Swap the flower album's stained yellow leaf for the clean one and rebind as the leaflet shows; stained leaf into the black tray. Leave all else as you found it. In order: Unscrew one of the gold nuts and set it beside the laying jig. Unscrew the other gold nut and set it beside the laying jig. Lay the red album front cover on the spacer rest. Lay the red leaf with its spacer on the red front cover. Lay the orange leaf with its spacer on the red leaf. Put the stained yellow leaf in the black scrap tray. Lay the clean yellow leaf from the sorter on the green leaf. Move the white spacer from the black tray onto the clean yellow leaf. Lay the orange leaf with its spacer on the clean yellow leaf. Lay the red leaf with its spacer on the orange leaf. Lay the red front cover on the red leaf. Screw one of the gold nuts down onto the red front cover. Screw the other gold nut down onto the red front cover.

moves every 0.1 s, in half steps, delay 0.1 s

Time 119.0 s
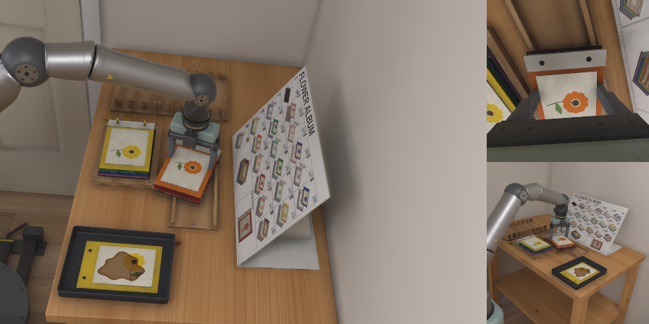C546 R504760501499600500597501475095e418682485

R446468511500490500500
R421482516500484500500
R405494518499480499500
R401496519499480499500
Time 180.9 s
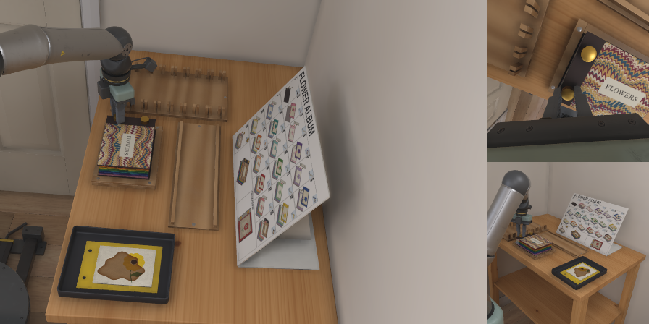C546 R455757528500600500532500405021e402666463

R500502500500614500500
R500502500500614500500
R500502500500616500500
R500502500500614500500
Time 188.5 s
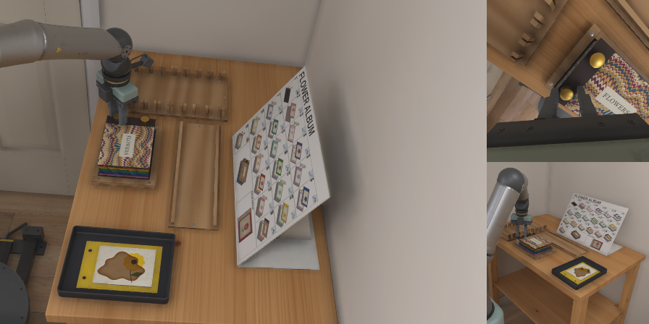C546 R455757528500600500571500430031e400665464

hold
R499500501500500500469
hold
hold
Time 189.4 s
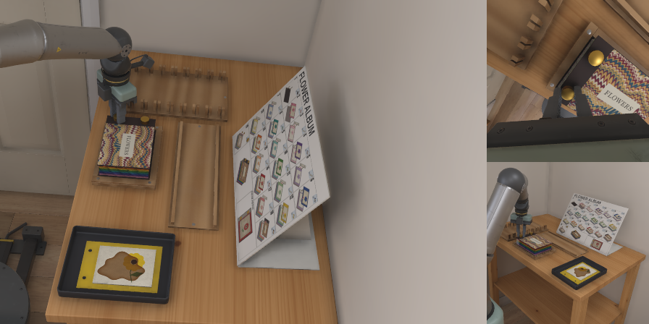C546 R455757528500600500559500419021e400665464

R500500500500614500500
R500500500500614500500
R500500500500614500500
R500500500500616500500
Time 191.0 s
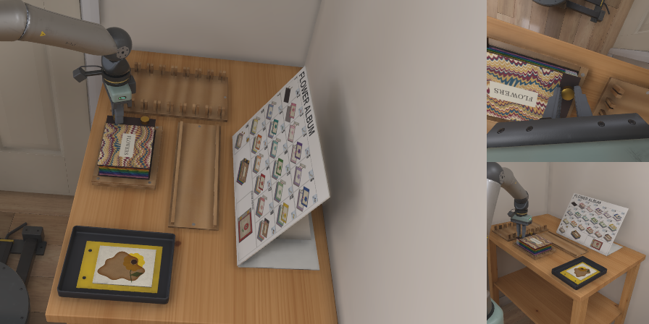C546 R455757528500600500471500596021e388661479

R500500500500614500500
R500500500500614500500
R500500500500614500500
R500500500500616500500
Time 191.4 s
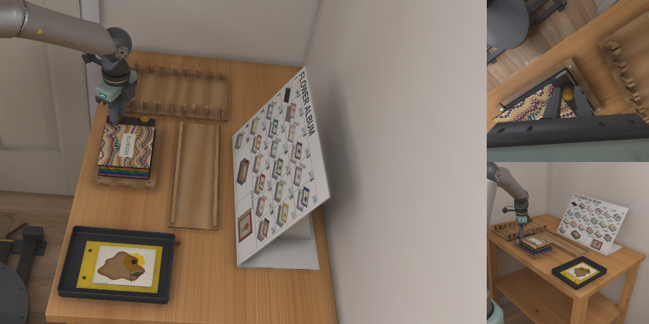C546 R455757528500600500554500584021e386661482

R500500500500616500500
R500500500500614500500
R500500500500614500500
R500500500500614500500
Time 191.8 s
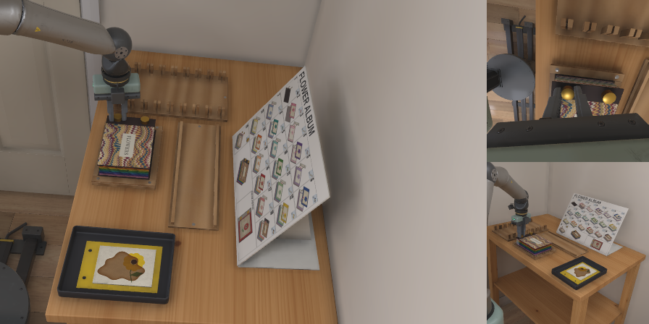C546 R455757528500600500599500512021e384661485

R500500500500610500500
R500500500500582500500
R500500500500550500500
R500500500500536500500
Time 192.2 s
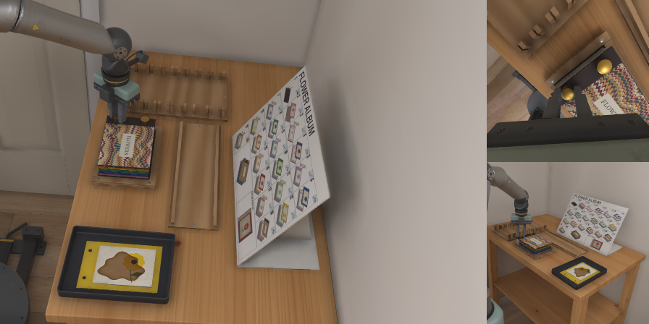C546 R455757528500600500580500440021e383661488

R500500500500532500500
R500500500500532500500
R500502500501534501500e490504521
R500500500501530501500e478508538
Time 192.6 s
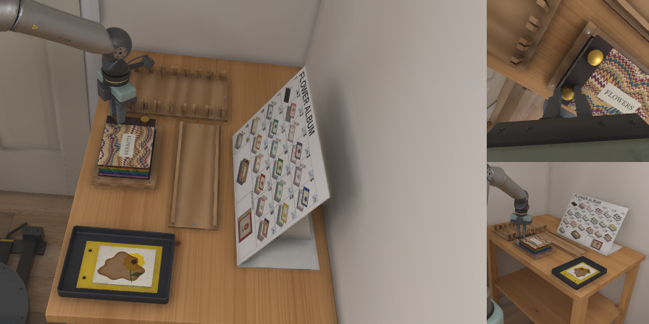C546 R455757528500600500562500421021e382661489

R500500500500516500500
hold
hold
R500500500500500500510
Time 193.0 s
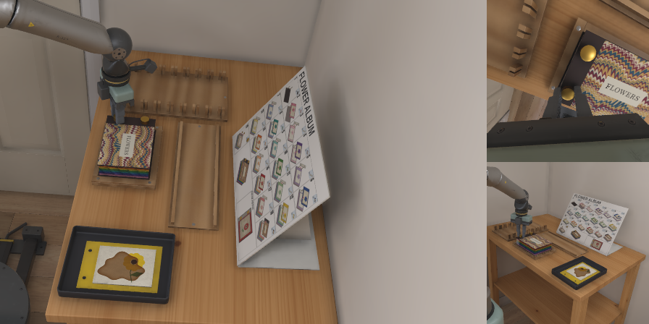C546 R455757528500600501550501413021e379662494

hold
hold
hold
R500500500500484500500
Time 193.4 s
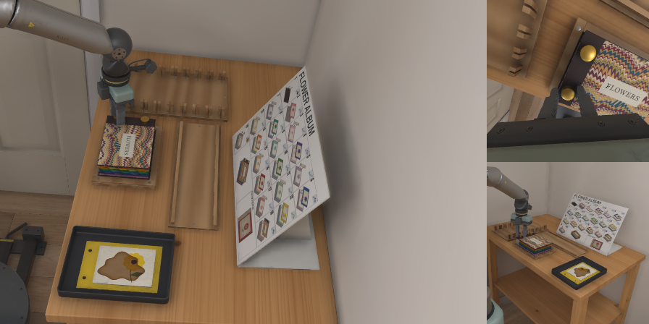C546 R455757528500600501550501413031e379662494

R500500500500442500500
R500500500500404500500
R500500500500388500500
R500500500500386500500
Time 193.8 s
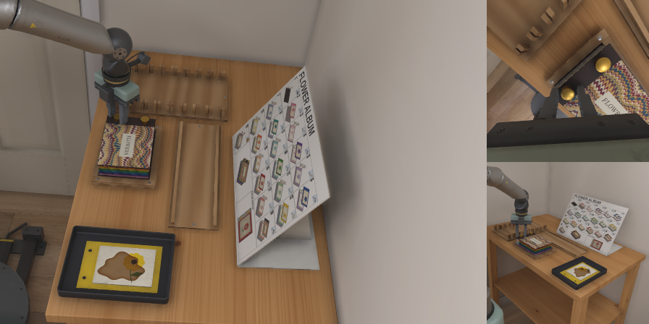C546 R455757528499600500591501458031e381662491

R500500500501384499500
R500500500501384499500
R500500500500386500500
R500500500500386500500
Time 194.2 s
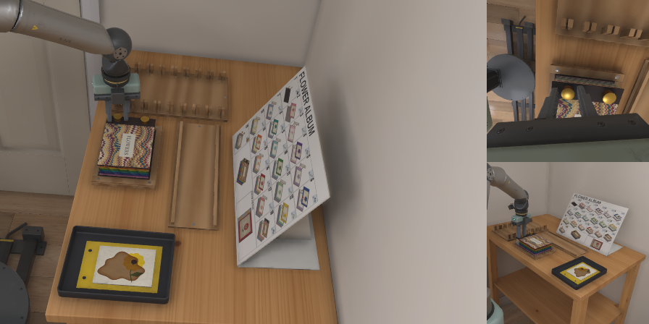C546 R455757528500600500594500533031e382661488

R500500500500384500500
R500500500500386500500
R500500500500386500500
R500498500500386500500
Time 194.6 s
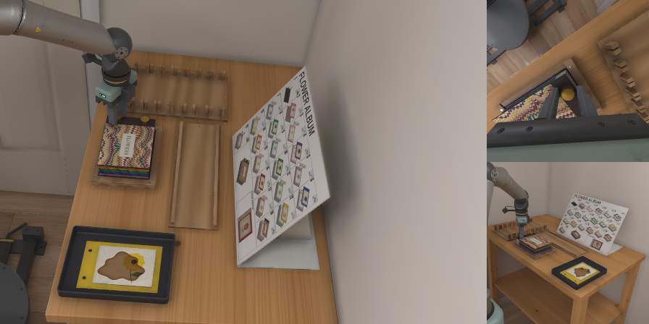C546 R455757528500600500524500597031e385661484

R500500500500386500500
R500500500500386500500
R500500500500386500500
R500500500500384500500
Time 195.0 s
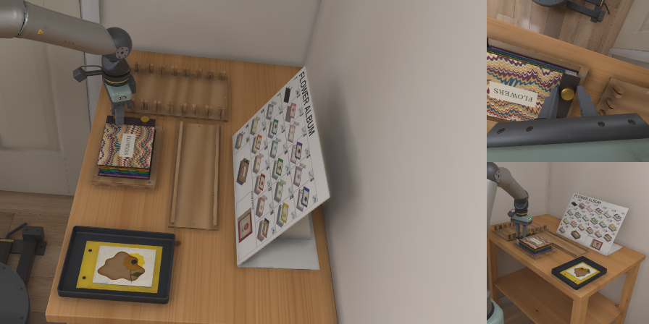C546 R455757528500600500451500587031e387661482

R500500500500384500500
R500500500500386500500e506500492
R500500500500386500500
R500500500500386500500
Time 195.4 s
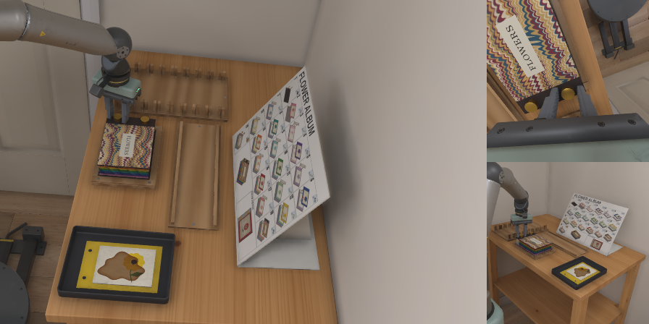C546 R455757528500600500402500518031e388661479

R501500499500386500500
R500500500500384500500
R500500500500384500500
R500502500500386500500
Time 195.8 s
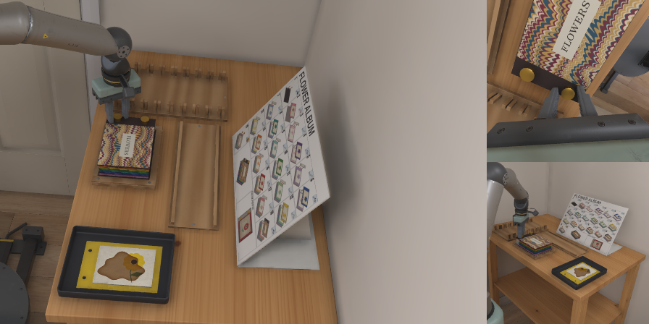C546 R455757528500600500423500436031e391661476

R500502500500386500500
R500500500500386500500
R500498500501386501500
R500500500501394501500
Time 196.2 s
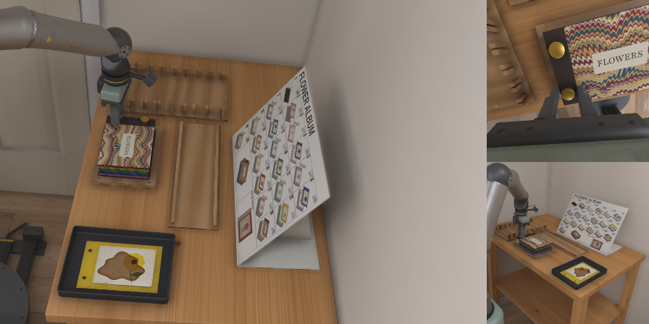C546 R455757528500600500510500401031e394662472

R500500500500420500500
R500500500500446500500
R500500500500456500500
R500502500500456500500e513504482
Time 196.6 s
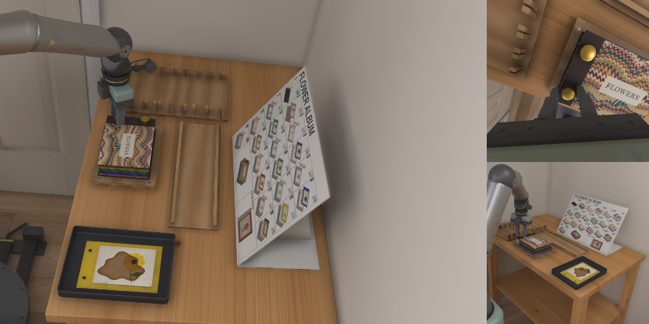C546 R455757528499600500553500415031e396663470

R499502501500460500500e534516458
R501500499500476500500
Re513506482
hold
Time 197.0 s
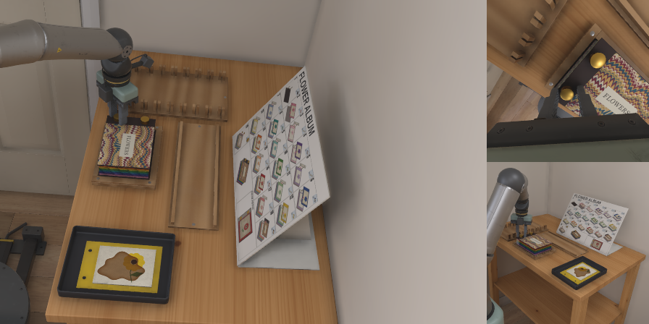C546 R455757528500600500571500430031e401665463

hold
R499500501500500500469
hold
hold
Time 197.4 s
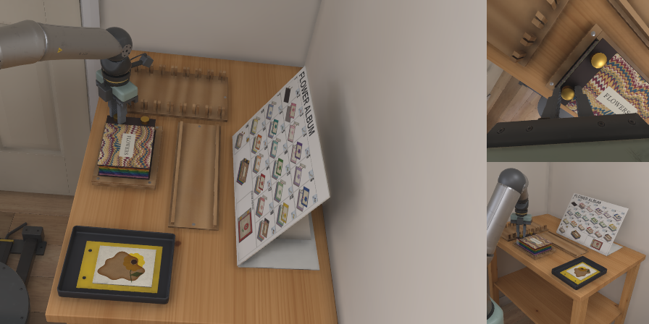C546 R455757528500600500571500430021e401665463

hold
R500500500500508500500
R500500500500548500500
R500500500500592500500
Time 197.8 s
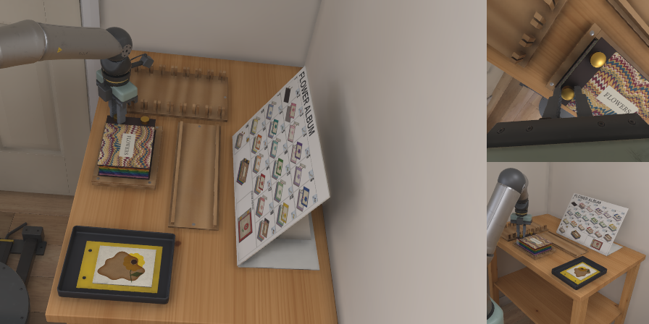C546 R455757528500600500559500420021e401665464

R500500500500612500500
R500500500500614500500
R500500500500614500500
R500500500500614500500
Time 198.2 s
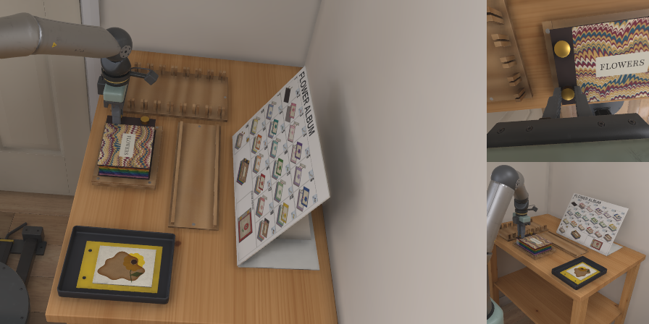C546 R455757528500600500489500401021e397663468

R500500500500614500500
R500500500500616500500
R500500500500616500500
R500500500500614500500
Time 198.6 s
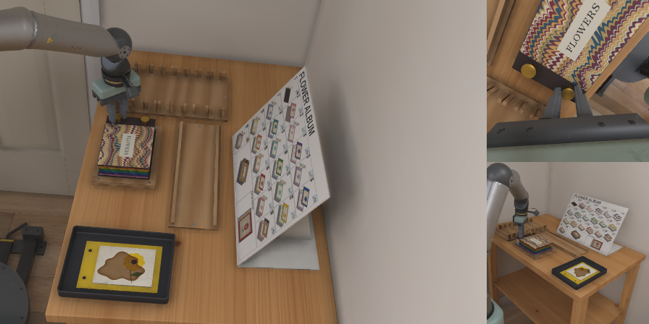C546 R455757528500600500416500445021e394662472

R500500500500614500500
R500500500500614500500
R500500500499614501500
R500500500499614501500
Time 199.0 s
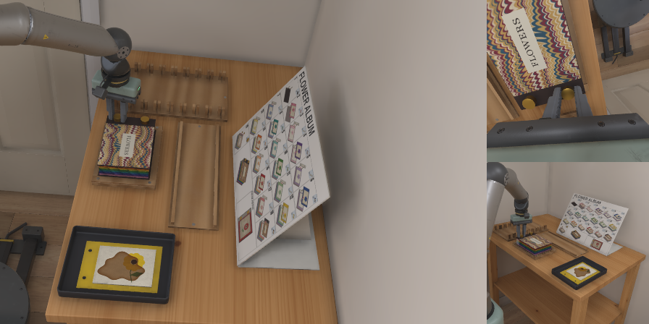C546 R455757528500600500404500528021e391661475

R500500500500616500500
R500500500500616500500
R500500500500614500500
R500500500500614500500
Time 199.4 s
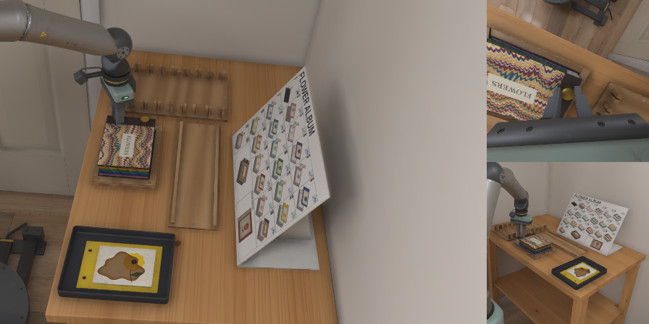C546 R455757528500600500461500592021e389661479

R500500500500614500500
R500500500500614500500
R500500500500614500500
R500500500500616500500
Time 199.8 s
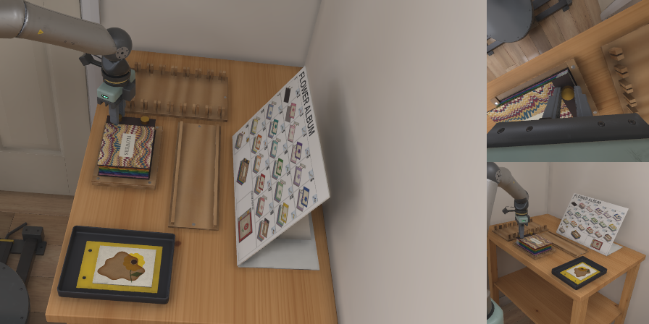C546 R455757528500600500545500589021e387661482

R500500500500614500500
R500500500500614500500
R500500500500614500500
R500500500500616500500
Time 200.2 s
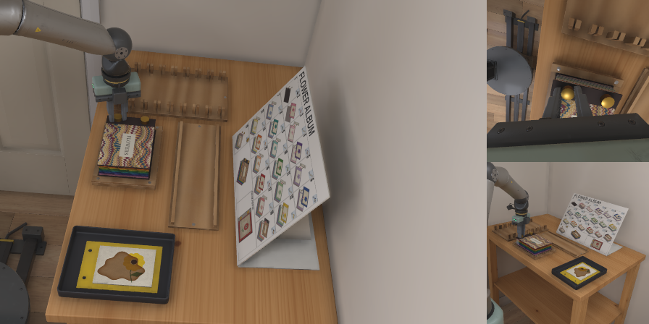C546 R455757528500600500597500523021e385661485

R500500500500616500500
R500500500500610500500
R500500500500580500500
R500500500500550500500
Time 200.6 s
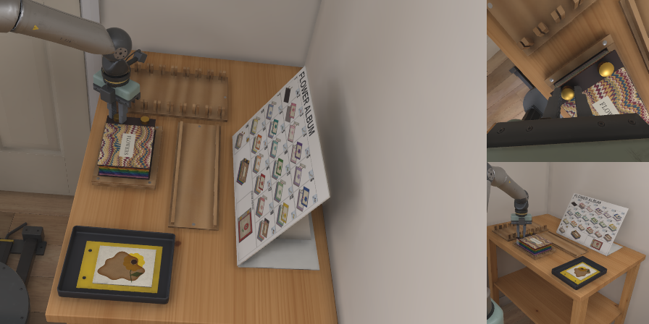C546 R455757528500600500583500444021e383661488

R500500500500536500500
R500500500500532500500
R500500500500532500500
R500502500500534500500e490504518
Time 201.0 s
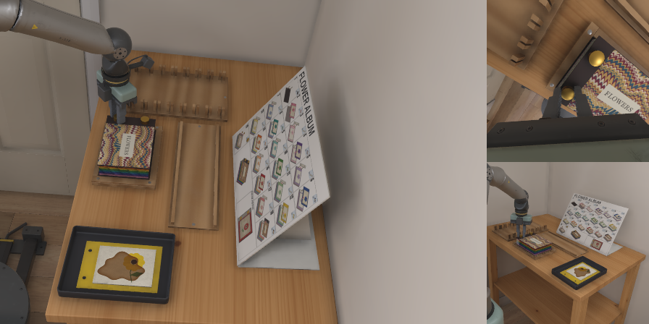C546 R455757528500600500562500421021e382661489

R500500500501530501500e480508537
R500500500500516500500
hold
hold
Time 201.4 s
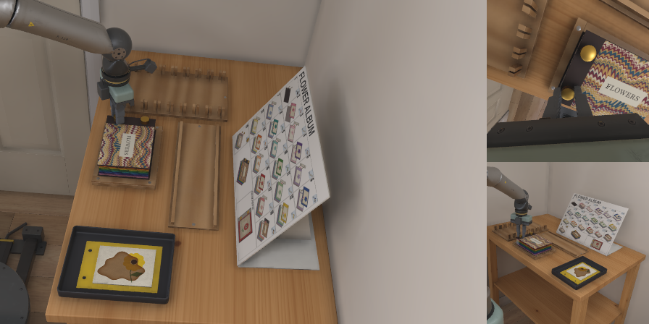C546 R455757528500600500550500413021e379662494

R500500500500500500510
hold
hold
hold
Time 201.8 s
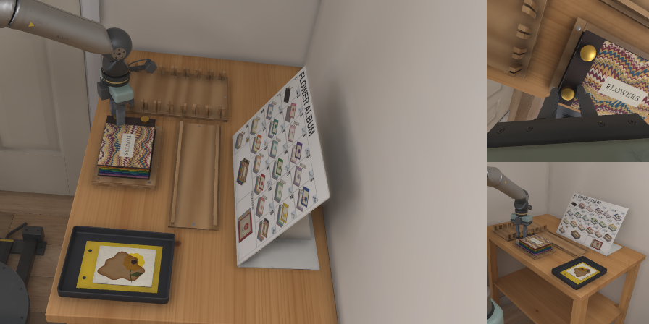C546 R455757528500600500550500413031e379662494

R500500500500484500500
R500500500500442500500
R500500500500404500500
R500500500500388500500
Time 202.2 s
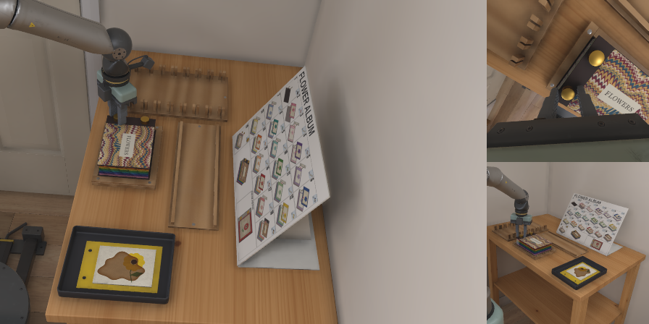C546 R455757528500600500573500432031e380662493

R500500500500384500500
R500500500500384500500
R500500500500386500500
R500500500500386500500
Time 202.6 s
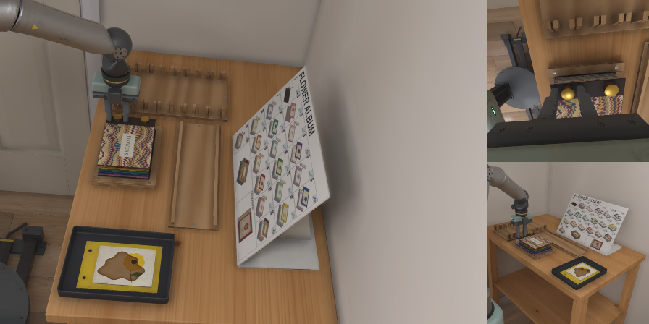C546 R455757528500600500597500523031e383661488

R500500500500386500500
R500500500501386501500
R500500500500384500500
R500500500501386499500
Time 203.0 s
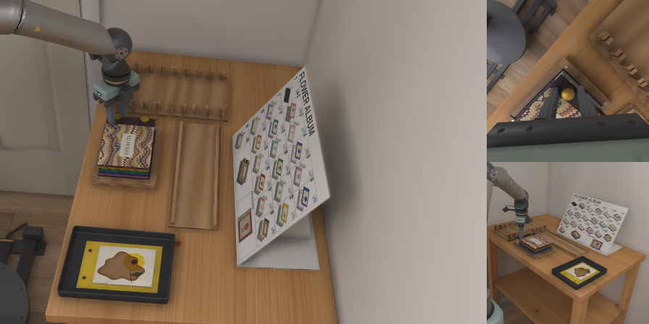C546 R455758528500600500554500584031e384661486

R500500500500386500500
R500500500500386500500
R500500500500386500500
R499500499500384500500
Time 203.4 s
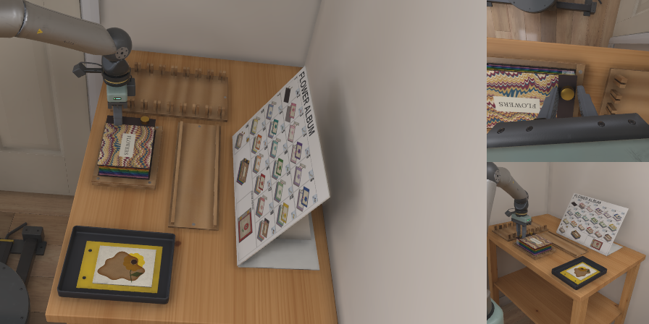C546 R455757528500600500461500592031e387661482

R500500500500384500500
R500500500500386500500e507500493
R501500499500386500500
R500500500500386500500
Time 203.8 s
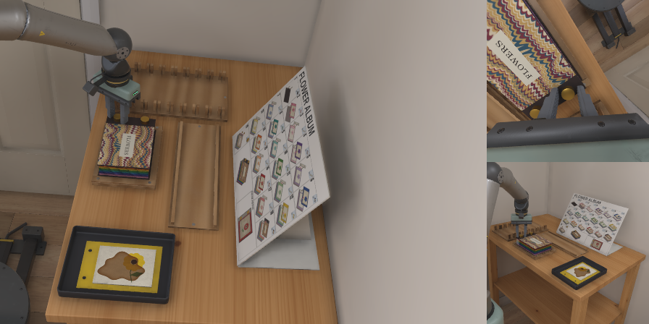C546 R455757528500600500408500539031e388661480

R500500500500386500500
R500500500500384500500
R500500500500386500500
R500500500501386499500
